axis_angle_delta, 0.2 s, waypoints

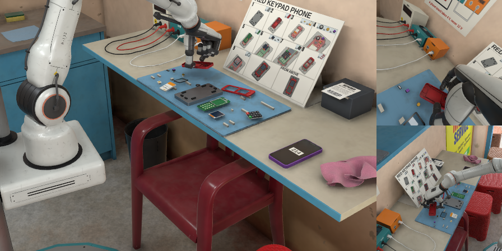R 662 241 50, -1 3 -100, 86 51 0, 25, tips 23 34 155, 24 98 157, 9 64 89, -14 60 80, -31 60 72. Base. Camera -131 -1332 791, 37 79 -49, 90 -44 -2

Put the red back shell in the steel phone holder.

position: -0.9 -2.1 0.0; rotation: 0.03 0.05 1.00 8.5; gripper: 1.0; thumb: 0.0 0.6 -0.2; index: 0.1 -0.5 -0.2; middle: 0.0 -0.1 0.0; ring: 0.0 0.0 0.0; little: 0.1 0.0 0.0
base: 0.0 0.0 0.0
